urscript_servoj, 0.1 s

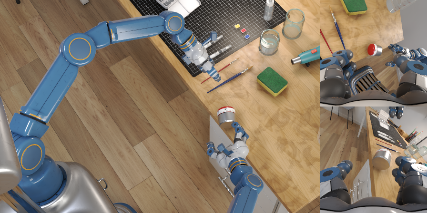R joints 36 80 38 75 26 38 -60, 602 -37 820, 27 91 -31, 90 -13 41, 83, tips 0 -54 116, 15 52 118, -15 52 118. L joints 26 65 39 54 -16 55 77, 678 148 933, 26 -63 -74, -22 -78 59, 78, tips 0 51 116, 15 -49 118, -15 -49 118. Torso joints 157. Camera 139 -582 2451, 19 42 -89, 83 -55 -8
servoj([0.6242, 1.3880, 0.6595, 1.3025, 0.4463, 0.6547, -1.0471]) # right
rq_move(70) # right
set_thumb([0.000, -0.054, 0.116]) # right
set_index([0.015, 0.052, 0.118]) # right
set_middle([-0.015, 0.052, 0.118]) # right
servoj([0.4512, 1.1383, 0.6818, 0.9495, -0.2709, 0.9557, 1.3369]) # left
rq_move(82) # left
set_thumb([0.000, 0.051, 0.116]) # left
set_index([0.015, -0.049, 0.118]) # left
set_middle([-0.015, -0.049, 0.118]) # left
set_torso([0.157])

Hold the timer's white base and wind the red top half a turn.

servoj([0.6719, 1.4270, 0.7189, 1.3662, 0.5218, 0.4934, -1.0561]) # right
servoj([0.4920, 1.1410, 0.7152, 0.8896, -0.2073, 1.1123, 1.3298]) # left
rq_move(81) # left
set_index([0.015, -0.050, 0.118]) # left
set_middle([-0.015, -0.050, 0.118]) # left
